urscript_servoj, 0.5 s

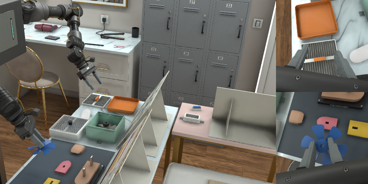R joints 33 48 -52 131 -73 -53 -63, 429 -227 123, 49 22 -84, 41 -91 0, 27. L joints 67 75 -119 128 2 -48 -105, 423 387 120, 63 -5 -77, -30 -94 -18, 60. Torso joints 904. Camera 1083 -1203 917, -22 87 -44, 96 27 5
servoj([0.5675, 0.8300, -0.9003, 2.2842, -1.2742, -0.9318, -1.0948]) # right
rq_move(192) # right
servoj([1.1618, 1.3125, -2.0742, 2.2386, 0.0281, -0.8447, -1.8279]) # left
rq_move(116) # left
set_torso([0.904])

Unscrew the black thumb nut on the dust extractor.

servoj([0.8173, 0.7995, -1.0407, 2.1518, -1.2027, -0.6542, -1.3616]) # right
rq_move(255) # right
servoj([1.4936, 0.9172, -2.0635, 2.1539, -0.7978, -0.6973, -1.4706]) # left
